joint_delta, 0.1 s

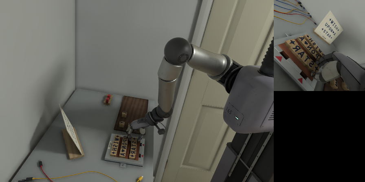R joints 115 -9 -9 130 7 51 22, 396 -210 831, 5 -1 -100, 94 -35 5, 21, tips 13 23 105, 20 56 106, 5 56 106, -9 36 47. Torso joints 822. Base. Camera 681 500 1495, -30 -82 -48, -95 27 14

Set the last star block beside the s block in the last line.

R495501500497500501500503t500498500i500502500m500502500r500500500 B500500500
